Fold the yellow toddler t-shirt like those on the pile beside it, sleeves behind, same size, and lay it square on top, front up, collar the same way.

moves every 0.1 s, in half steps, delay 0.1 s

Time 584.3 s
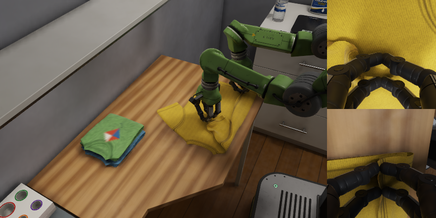C542 R575693491523597487584474452000t518492644i518506642m482507643r482493643e635630475 L532694452500600500440500580000t518505645i518496645m482496645r482504646e590626400

hold
R500498500504500505500t500525485i500467478m500465476r500535476 L502496499t500473483i500538473m500537473r500462473
R500500500505500509500t500523486i500469480m500467478r500533478 L500492500t500472482i500539471m500539471r500461471
R502500499506500511500t500518491i500477487m500474485r500526485 L498490501t500479488i500530480m500530480r500469480
R502500499506500513500t500504498i500495498m500493497r500507497 L497488499t500492497i500511494m500512494r500488494
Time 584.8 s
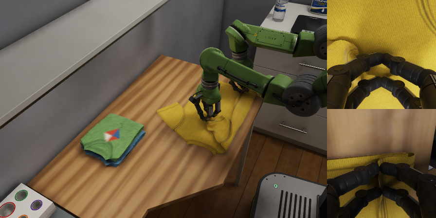C542 R575693491519598489585478451000t518491644i518506643m482507644r482493644e636631475 L532693452500600500440500580000t518505645i518496646m482496646r482505646e590626400

R502500499506500513500t500494502i500508503m500506502r500494502 L497488499t500505500i500494500m500495500r500505500
R500500500508500512500t500492502i500511504m500509503r500491503 L498488501500498500500t500503501i500494501m500495501
R500500500508500510500t500490502i500514504m500512503r500488503 L496488501t500506501i500492501m500493501r500507501
R497500499506500511500t500496501i500507502m500506502r500494502 L496488501t500503501i500495501m500496501r500504501
R498500501506500511500t500497500i500504500m500504500r500496500 L496488501t500505500i500495500m500495500r500505500
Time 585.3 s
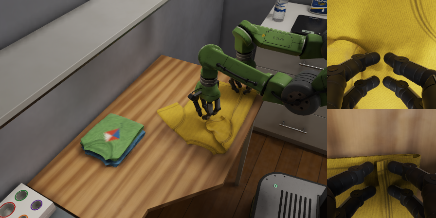C542 R574693492509600495586490451020t518482647i518517647m482517647r482483647e642632472 L531690452500600500439500580006t518511647i518489647m482489647r482511647e589625401

R498498501506500511500t500498500i500502500m500503500r500498500 L496486501t500502500i500498500m500498500r500502500
R498498501505500509500r500498500 L496486501t500504500i500496500m500496500r500504500
R498500501505502509500t500498500i500502500m500503500r500497500 L496486501t500502500i500498500
R496500501503500508500i500502500 L494488502t500504500i500496500m500496500r500504500
R494500502502500506500t500498500i500502500m500502500r500498500 L494488502t500502500i500498500r500502500
